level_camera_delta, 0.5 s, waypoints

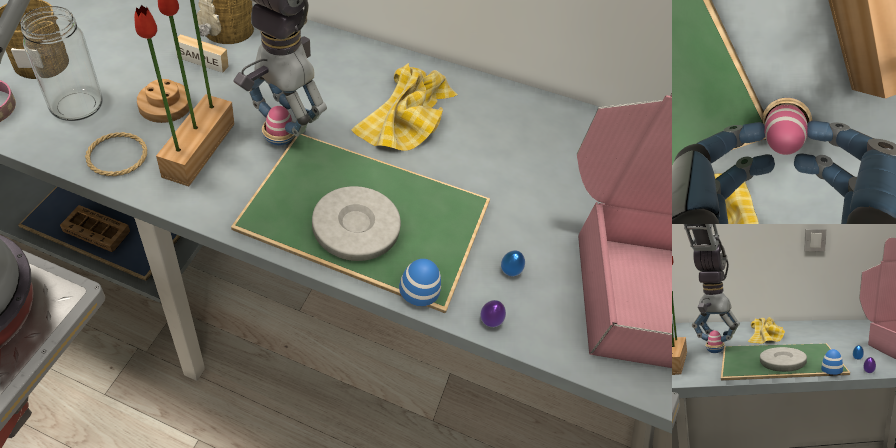R -49 734 816, 5 100 -1, -72 4 69, 37, tips 18 -24 131, 18 29 131, -18 18 128, -18 -18 128. Base. Camera 767, 3 78 63, 100 -4 0

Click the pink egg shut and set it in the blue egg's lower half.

R500500500500500500506t500496500i500504502m500504500r500496500 B500500500
